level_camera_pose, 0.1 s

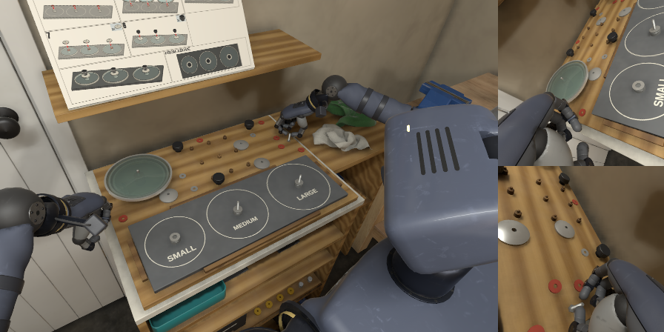R 166 634 836, 0 100 0, -95 0 32, 3, tips 17 34 106, 18 59 108, 7 43 74, -10 40 66, -22 39 60. L -273 550 371, 0 100 0, -14 0 -99, 7, tips 17 -31 106, 18 -63 108, 6 -43 74, -10 -40 66, -22 -39 60. Base. Camera 671, 4 68 73, 100 -5 0
R542658459500600500405500532003t500500500i500500500m500500500r500500500l500500500 L432638343500600500486500401007t500500500i500500500m500500500r500500500l500500500 B500500500

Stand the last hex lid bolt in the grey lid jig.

R542660459500600500405500532001t500502500i501494500r500501499 L432638343500600500486500401008
